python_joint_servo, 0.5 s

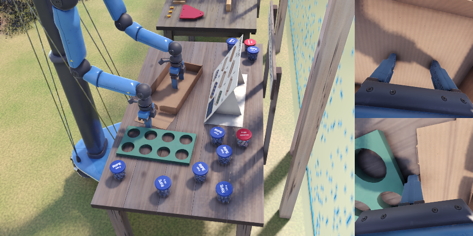R joints 13 -12 93 -2 -82 2, 341 -286 12, -1 -4 -100, 26 96 -4, 0. L joints -23 12 68 0 -79 3, 462 57 15, 1 0 -100, 33 94 0, 76. Torso joints 815. Base. Camera 682 -1499 1304, -11 70 -71, 99 9 -7
right.servo_j([0.233, -0.201, 1.628, -0.040, -1.431, 0.036])
right.gripper.move(0.000)
left.servo_j([-0.395, 0.201, 1.186, -0.001, -1.384, 0.057])
left.gripper.move(0.076)
torso.move(0.815)
base.move(0.000, 0.000, 0.000)

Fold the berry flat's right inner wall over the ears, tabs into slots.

right.servo_j([0.191, -0.220, 1.642, -0.040, -1.379, 0.070])
left.servo_j([-0.396, 0.207, 1.145, 0.006, -1.351, 0.057])
torso.move(0.814)
base.move(0.000, 0.000, -0.001)
